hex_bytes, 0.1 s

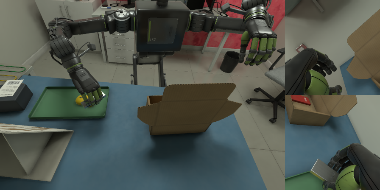R -184 458 405, 2 100 -1, 73 -2 -68, 30, tips 15 21 125, 21 66 125, 4 66 125, -12 65 122, -27 62 109. L 376 266 432, -6 91 -42, 14 42 90, 33, tips 15 -23 124, 21 -71 126, 4 -71 126, -13 -72 122, -27 -74 109. Base. Camera 1367, 3 73 68, 100 -4 0

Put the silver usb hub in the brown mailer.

8D19147CC7FB80D744D848008008008008008008008008008008008008008008007FB800802800800800A7C800800800800800800800800800800800800800800800800800800
